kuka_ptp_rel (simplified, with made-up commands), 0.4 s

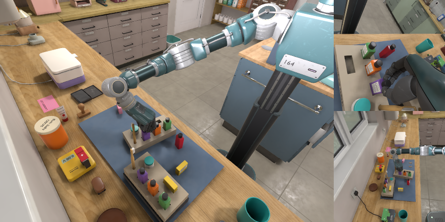R joints 51 44 -35 49 86 -108 -119, 530 -369 116, 2 0 -100, -44 90 -1, 10, tips 15 33 124, 24 59 125, 6 57 125, -10 43 56, -22 42 51. Torso joints 857. Camera 880 -25 696, -59 -41 -70, -61 79 6

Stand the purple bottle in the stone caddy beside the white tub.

PTP_REL {A1 -0.08, A2 -0.42, A3 -0.17, A4 -1.09, A5 -0.39, A6 0.47, A7 -0.89}
GRIP(6.7)
SET_thumb({thumb_x -0.7, thumb_y -10.2, thumb_z 3.1})
SET_index({index_x 0.8, index_y 4.0, index_z 2.0})
SET_middle({middle_x 0.5, middle_y 4.5, middle_z 2.3})
